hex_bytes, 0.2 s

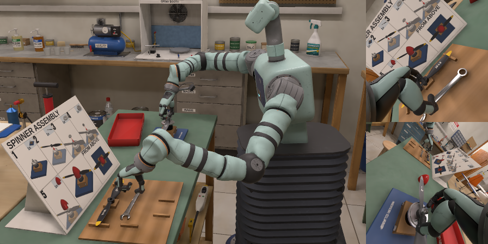R -75 598 1567, 0 100 1, -59 1 -81, 12, tips 15 22 91, 15 57 92, 6 36 62. L -167 636 1034, -1 100 0, 98 1 -19, 14, tips 14 -20 91, 14 -58 91, 5 -37 62. Base. Camera 683, 0 36 93, 100 1 0

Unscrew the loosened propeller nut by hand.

80D7F67FF812804D10D8D800800800800800800800800800800800800800800800D09800800800800800800800800800800800800
